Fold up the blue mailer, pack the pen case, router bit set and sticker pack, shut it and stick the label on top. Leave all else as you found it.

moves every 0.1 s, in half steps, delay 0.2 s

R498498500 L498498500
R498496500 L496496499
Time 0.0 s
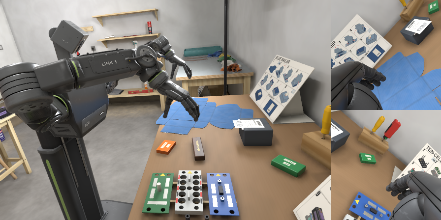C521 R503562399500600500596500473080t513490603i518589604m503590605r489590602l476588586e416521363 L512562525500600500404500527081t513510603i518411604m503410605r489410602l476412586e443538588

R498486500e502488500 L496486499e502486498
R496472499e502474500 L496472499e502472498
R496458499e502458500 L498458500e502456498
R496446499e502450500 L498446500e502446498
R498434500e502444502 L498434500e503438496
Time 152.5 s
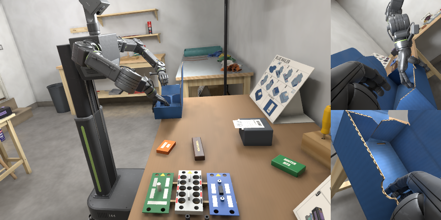C521 R478616549489599497594511532069t513501605i517582605m502582604r490576602l477578591e453547470 L484591600507586449488551585045t512491605i518433606m503433605r490433603l477431592e437528688

hold
Rt499499500 L500494490t501497500
Rt500499500
Ri500500501
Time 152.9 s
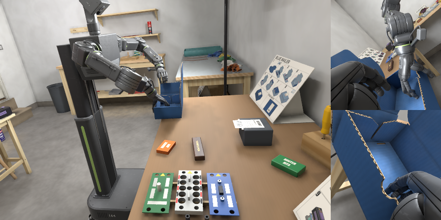C521 R478617549489599497594511532068t513501604i517582605m502582604r490576602l477578591e453547470 L483585591507590457487544589043t512488604i518433606m503433605r490433603l477431592e442525686

Rt500499500m501499501 L503504504
L505520532
L510538563
L512558581t501499501
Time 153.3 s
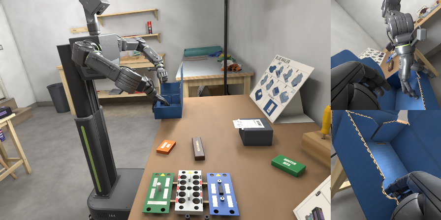C521 R478616549489599497594511532070t513499604i517582606m502582604r490576602l477578591e453547470 L483585591507590456487544589042t513487604i518433606m503433605r490433603l477431592e442525686

Ri500500499 L513564585t501500501
L517552588
L523528596
L526510603502498500500t499501499
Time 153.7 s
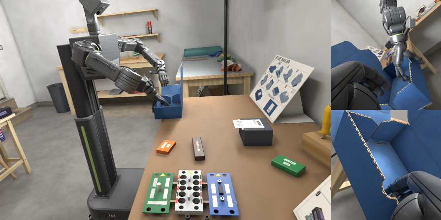C521 R478616549489599497594511532070t513499604i517582605m502582604r490576602l477578591e453547470 L485594605507590456487544589042t513487605i518433606m503433605r490433603l477431592e437527688

L529506601
L530530576
L531556542
L529570504498500500500
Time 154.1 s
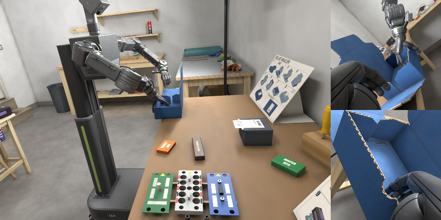C521 R478617549489599497594511532071t513499604i517582605m502582604r490576602l477578591e453547470 L489597622507590456486544589043t513488604i518433606m503433605r490433603l477431592e433525690

L526566474496500501500e553536474
L523542440492502499500
L519512414490506498500
L512490403486508498500i500493500
